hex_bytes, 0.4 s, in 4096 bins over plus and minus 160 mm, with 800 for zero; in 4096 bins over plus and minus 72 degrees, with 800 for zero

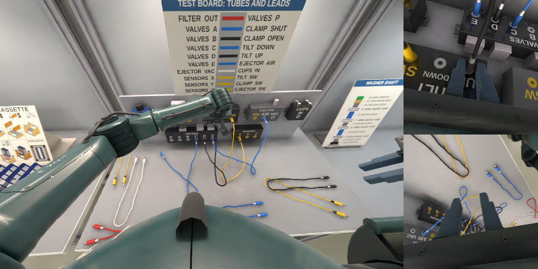R 424 308 172, -35 92 17, -43 1 -90, 28. L 53 390 484, -3 82 57, -100 1 -6, 17. Base. Head -3 45. Camera 590, 0 71 71, 100 0 0

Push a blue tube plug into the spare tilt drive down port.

800800800800800800BE08267FD7D8800800800BF67FF8007FF800800
